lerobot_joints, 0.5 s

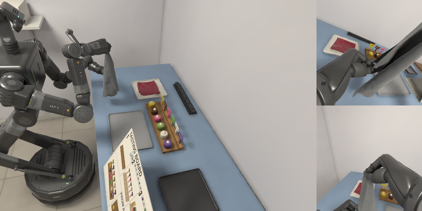R joints 66 8 -24 124 32 -93 63, 469 6 1246, 35 70 -62, 88 -2 48, 0, tips 16 45 124, 25 48 125, 6 48 126, -10 43 56, -22 42 51. L joints 15 14 -11 127 35 -64 66, 474 55 991, 22 -88 -41, -97 -25 0, 0, tips 17 -47 124, 27 -53 126, 5 -41 122, -10 -43 56, -22 -42 51. Torso joints 288. Base. Camera 480 -1085 1770, 21 72 -66, 97 -22 7
{"right_j1.pos": 65.7, "right_j2.pos": 8.3, "right_j3.pos": -24.2, "right_j4.pos": 124.1, "right_j5.pos": 32.0, "right_j6.pos": -92.8, "right_j7.pos": 63.2, "right_grip.pos": 0, "right_thumb_x.pos": 15.5, "right_thumb_y.pos": 44.9, "right_thumb_z.pos": 124.0, "right_index_x.pos": 24.9, "right_index_y.pos": 48.4, "right_index_z.pos": 125.1, "right_middle_x.pos": 5.6, "right_middle_y.pos": 47.7, "right_middle_z.pos": 125.7, "right_ring_x.pos": -10.2, "right_ring_y.pos": 43.1, "right_ring_z.pos": 55.9, "right_little_x.pos": -21.9, "right_little_y.pos": 41.6, "right_little_z.pos": 50.7, "left_j1.pos": 15.2, "left_j2.pos": 14.0, "left_j3.pos": -11.1, "left_j4.pos": 126.6, "left_j5.pos": 35.1, "left_j6.pos": -64.4, "left_j7.pos": 65.5, "left_grip.pos": 0, "left_thumb_x.pos": 17.1, "left_thumb_y.pos": -46.5, "left_thumb_z.pos": 124.2, "left_index_x.pos": 26.8, "left_index_y.pos": -52.5, "left_index_z.pos": 126.4, "left_middle_x.pos": 5.5, "left_middle_y.pos": -40.9, "left_middle_z.pos": 122.0, "left_ring_x.pos": -9.8, "left_ring_y.pos": -43.3, "left_ring_z.pos": 55.7, "left_little_x.pos": -22.0, "left_little_y.pos": -41.9, "left_little_z.pos": 50.9, "t1.pos": 288.2, "forward.pos": 0.0, "left.pos": 0.0, "turn_left.pos": 0.0}

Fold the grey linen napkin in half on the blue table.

{"right_j1.pos": 65.6, "right_j2.pos": 8.3, "right_j3.pos": -24.2, "right_j4.pos": 123.9, "right_j5.pos": 32.0, "right_j6.pos": -92.6, "right_j7.pos": 63.2, "right_grip.pos": 1, "right_thumb_x.pos": 20.3, "right_thumb_y.pos": 78.3, "right_thumb_z.pos": 105.0, "right_index_x.pos": 17.5, "right_index_y.pos": 31.2, "right_index_z.pos": 116.7, "right_middle_x.pos": 4.3, "right_middle_y.pos": 30.8, "right_middle_z.pos": 114.2, "right_ring_x.pos": -10.3, "right_ring_y.pos": 43.1, "right_ring_z.pos": 55.5, "right_little_x.pos": -21.5, "right_little_y.pos": 41.6, "right_little_z.pos": 50.7, "left_j1.pos": 15.3, "left_j2.pos": 14.0, "left_j3.pos": -11.1, "left_j4.pos": 126.3, "left_j5.pos": 35.1, "left_j6.pos": -64.3, "left_j7.pos": 65.5, "left_grip.pos": 0, "left_thumb_x.pos": 19.5, "left_thumb_y.pos": -80.0, "left_thumb_z.pos": 105.3, "left_index_x.pos": 17.8, "left_index_y.pos": -30.1, "left_index_z.pos": 116.7, "left_middle_x.pos": 3.4, "left_middle_y.pos": -30.8, "left_middle_z.pos": 115.0, "left_ring_x.pos": -10.3, "left_ring_y.pos": -43.0, "left_ring_z.pos": 55.6, "left_little_x.pos": -21.7, "left_little_y.pos": -41.9, "left_little_z.pos": 50.9, "t1.pos": 288.2, "forward.pos": -54.0, "left.pos": 85.0, "turn_left.pos": -13.5}
